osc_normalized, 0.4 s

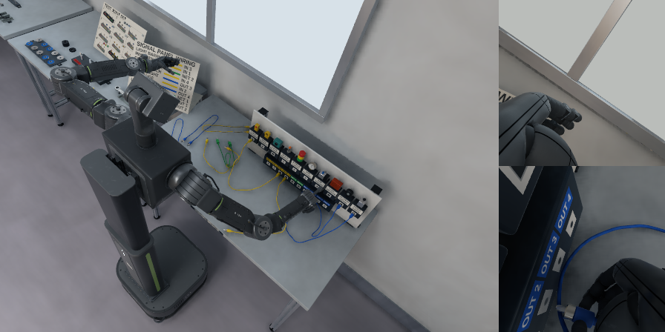R 594 -442 47, 55 59 -59, -1 -71 -71, 2, tips 13 28 90, 15 49 91, 5 38 53, -8 35 47, -18 35 43. L 507 402 386, 55 -79 -26, -82 -57 0, 81, tips 13 10 103, 18 -89 104, 3 -90 105, -11 -90 102, -24 -88 86. Base. Camera -327 -655 1390, 52 32 -79, 66 -74 13

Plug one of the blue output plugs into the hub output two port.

[0.017, -0.005, 0.010, 0.000, 0.000, 0.000, 1.00, 0.000, 0.000, 0.000, 0.000, 0.000, 0.000, 0.000, 0.000, 0.000, 0.000, 0.000, 0.000, 0.000, 0.000, 0.000, 0.000, 0.000, 0.000, 0.000, 0.000, 0.000, -1.00, 0.000, 0.000, 0.000, 0.000, 0.000, 0.000, 0.000, 0.000, 0.000, 0.000, 0.000, 0.000, 0.000, 0.000, 0.000, 0.000, 0.000, 0.000]
